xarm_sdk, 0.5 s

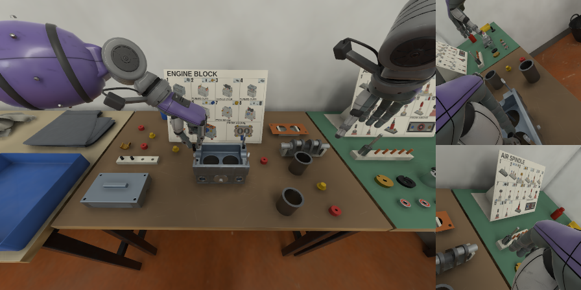R 469 -335 1044, 0 0 -100, 50 -87 0, 96, tips 15 -12 123, 21 106 124, 4 106 125, -12 107 122. L 462 64 987, -4 -3 -100, 1 100 -3, 0, tips 15 -35 124, 16 -55 126, 6 -45 63, -10 -44 55. Base. Head 0 45. Camera 183 0 1263, 71 0 -71, 0 -100 0
right.set_servo_cartesian([468.9, -334.9, 1043.9, -180.0, 0.0, 29.8])
right.set_gripper_position(850)
right.move_thumb(15.0, -12.1, 123.0)
right.move_index(21.1, 105.8, 124.2)
right.move_middle(4.0, 106.4, 125.3)
right.move_ring(-12.5, 106.8, 121.6)
left.set_servo_cartesian([462.5, 63.6, 986.6, -178.1, -2.3, 179.6])
left.set_gripper_position(0)
left.move_thumb(15.0, -35.2, 123.7)
left.move_index(16.2, -54.7, 125.5)
left.move_middle(6.3, -44.8, 62.9)
left.move_ring(-10.3, -43.5, 55.3)
base.move(0.0, 0.0, 0.0)
head.move(0.0, 45.0)

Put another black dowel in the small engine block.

right.set_servo_cartesian([469.0, -334.7, 1043.7, -180.0, 0.0, 29.8])
right.move_thumb(14.9, -12.0, 123.1)
right.move_index(21.1, 105.6, 124.3)
right.move_middle(3.9, 106.3, 125.3)
right.move_ring(-12.6, 106.7, 121.6)
left.set_servo_cartesian([464.8, 64.0, 942.0, -177.2, -3.8, 179.5])
left.move_thumb(17.0, -48.0, 119.5)
left.move_index(18.3, -41.7, 120.0)
left.move_middle(6.2, -44.8, 62.6)
left.move_ring(-10.2, -43.0, 55.7)
base.move(0.1, -0.1, 0.0)
head.move(0.0, 44.9)
